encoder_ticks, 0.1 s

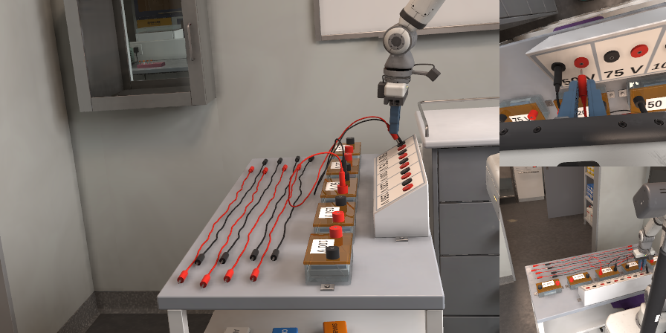R joints 18 3 138 -6 32 -7, 385 -121 150, 10 -9 -99, 11 99 -8, 12. Torso joints 518. Camera 351 1624 516, 22 -94 -25, -97 -21 -9
2255,2083,3620,1975,2413,1972,12,518

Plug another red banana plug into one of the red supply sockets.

2256,2084,3626,1974,2406,1972,0,518
